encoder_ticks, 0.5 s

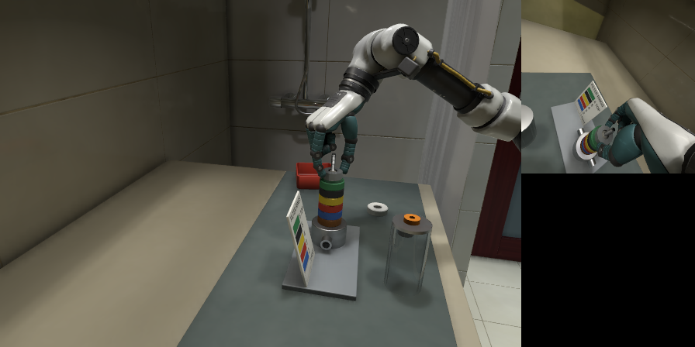R joints 35 19 87 37 -89 -16, 577 -294 167, -4 10 -99, 93 37 0, 17, tips 16 24 124, 15 69 125, 7 45 63, -10 41 57, -22 41 52. Torso joints 448. Base. Camera 718 346 410, -2 -93 -37, -100 2 -1
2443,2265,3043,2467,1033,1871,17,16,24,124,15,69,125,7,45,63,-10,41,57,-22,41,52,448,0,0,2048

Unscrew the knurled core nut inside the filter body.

2568,2281,2841,2630,918,1512,2,15,35,122,17,57,122,7,45,63,-11,43,56,-22,42,51,447,0,0,2048
